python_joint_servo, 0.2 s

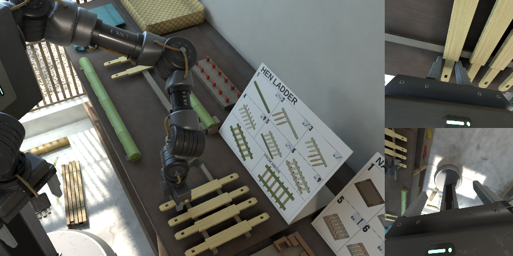R joints 120 17 -95 130 -74 24 -154, 373 -100 423, 0 0 -100, 0 -100 0, 110. L joints 63 34 -97 89 -66 -22 17, 464 259 31, -1 0 -100, 83 -56 -1, 32. Torso joints 920. Base. Camera 818 -300 1092, -32 59 -74, 88 48 0
right.servo_j([2.096, 0.290, -1.655, 2.274, -1.284, 0.425, -2.687])
right.gripper.move(0.110)
left.servo_j([1.092, 0.598, -1.697, 1.555, -1.159, -0.376, 0.302])
left.gripper.move(0.032)
torso.move(0.920)
base.move(0.000, 0.000, 0.000)

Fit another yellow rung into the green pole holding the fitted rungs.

left.servo_j([1.092, 0.598, -1.697, 1.553, -1.158, -0.375, 0.301])
left.gripper.move(0.000)
